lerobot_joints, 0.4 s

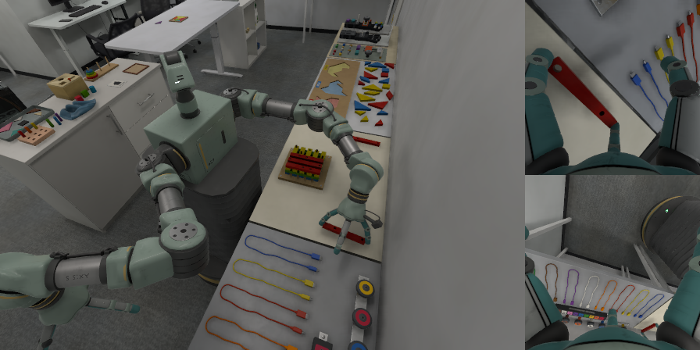R joints 105 24 66 111 26 126 -94, 165 -587 197, 0 0 -100, 0 100 0, 142, tips 0 -108 127, 96 55 129, -96 55 129. L joints 95 10 -103 56 -76 73 -72, 627 -45 65, 1 -50 -87, 1 -87 50, 142, tips 0 80 146, 82 -41 141, -79 -39 143. Torso joints 250. Base. Camera 621 -488 838, -36 55 -75, 87 49 -5
{"right_j1.pos": 105.3, "right_j2.pos": 23.9, "right_j3.pos": 65.9, "right_j4.pos": 111.1, "right_j5.pos": 25.7, "right_j6.pos": 126.2, "right_j7.pos": -94.4, "right_grip.pos": 100, "right_thumb_x.pos": 0.0, "right_thumb_y.pos": -108.1, "right_thumb_z.pos": 127.4, "right_index_x.pos": 95.7, "right_index_y.pos": 55.2, "right_index_z.pos": 128.7, "right_middle_x.pos": -95.7, "right_middle_y.pos": 55.2, "right_middle_z.pos": 128.7, "left_j1.pos": 95.3, "left_j2.pos": 9.6, "left_j3.pos": -103.2, "left_j4.pos": 55.8, "left_j5.pos": -75.9, "left_j6.pos": 73.2, "left_j7.pos": -71.9, "left_grip.pos": 100, "left_thumb_x.pos": 0.0, "left_thumb_y.pos": 80.0, "left_thumb_z.pos": 146.4, "left_index_x.pos": 81.7, "left_index_y.pos": -41.2, "left_index_z.pos": 141.0, "left_middle_x.pos": -79.0, "left_middle_y.pos": -39.4, "left_middle_z.pos": 143.1, "t1.pos": 250.1, "forward.pos": 0.0, "left.pos": 0.0, "turn_left.pos": 0.0}

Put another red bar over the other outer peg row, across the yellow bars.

{"right_j1.pos": 105.3, "right_j2.pos": 23.9, "right_j3.pos": 65.9, "right_j4.pos": 111.1, "right_j5.pos": 25.7, "right_j6.pos": 126.2, "right_j7.pos": -94.4, "right_grip.pos": 100, "right_thumb_x.pos": 0.0, "right_thumb_y.pos": -108.8, "right_thumb_z.pos": 126.7, "right_index_x.pos": 95.9, "right_index_y.pos": 55.4, "right_index_z.pos": 128.4, "right_middle_x.pos": -95.9, "right_middle_y.pos": 55.4, "right_middle_z.pos": 128.4, "left_j1.pos": 103.8, "left_j2.pos": 17.5, "left_j3.pos": -104.7, "left_j4.pos": 72.7, "left_j5.pos": -79.9, "left_j6.pos": 66.2, "left_j7.pos": -43.6, "left_grip.pos": 100, "left_thumb_x.pos": 0.0, "left_thumb_y.pos": 80.5, "left_thumb_z.pos": 146.1, "left_index_x.pos": 66.4, "left_index_y.pos": -38.2, "left_index_z.pos": 147.2, "left_middle_x.pos": -63.6, "left_middle_y.pos": -36.7, "left_middle_z.pos": 149.0, "t1.pos": 250.2, "forward.pos": 0.0, "left.pos": -0.1, "turn_left.pos": 0.0}
